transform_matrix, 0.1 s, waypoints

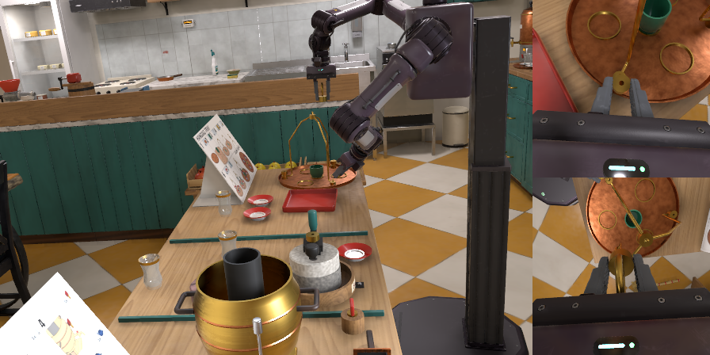R 463 -247 327, 1 0 -100, 99 15 1, 32. L 396 -117 57, 62 -34 -71, -48 -88 0, 22. Base. Camera 88 1716 651, 29 -91 -30, -96 -28 -10
right matrix: -0.146 0.989 0.007 0.463 0.989 0.146 0.004 -0.247 0.003 0.008 -1.000 0.327; gripper: 0.032
left matrix: 0.622 -0.480 0.619 0.396 -0.344 -0.877 -0.335 -0.117 0.704 -0.004 -0.710 0.057; gripper: 0.022
base: 0.000 0.000 0.000

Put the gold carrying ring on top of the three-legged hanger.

right matrix: -0.146 0.989 0.007 0.463 0.989 0.146 0.005 -0.247 0.004 0.008 -1.000 0.328; gripper: 0.022
left matrix: 0.621 -0.480 0.619 0.403 -0.343 -0.877 -0.336 -0.120 0.704 -0.004 -0.710 0.056; gripper: 0.013
